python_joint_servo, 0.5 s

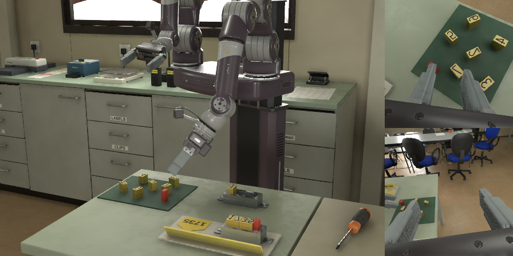R joints -19 -13 42 145 1 -67 172, 391 -77 325, 91 30 -29, 35 -93 13, 94. L joints 24 34 51 72 -85 -31 -161, 540 277 82, 56 -32 -77, -68 -70 -20, 41. Torso joints 741. Base. Camera 1439 1326 578, -66 -71 -26, -73 68 -1
right.servo_j([-0.335, -0.228, 0.736, 2.529, 0.019, -1.171, 3.009])
right.gripper.move(0.094)
left.servo_j([0.421, 0.601, 0.889, 1.249, -1.482, -0.546, -2.808])
left.gripper.move(0.041)
torso.move(0.741)
base.move(0.000, 0.000, 0.000)

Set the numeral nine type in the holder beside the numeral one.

right.servo_j([-0.333, -0.228, 0.736, 2.530, 0.015, -1.171, 3.009])
left.servo_j([0.123, 0.542, 1.070, 1.069, -0.883, -0.341, -2.763])
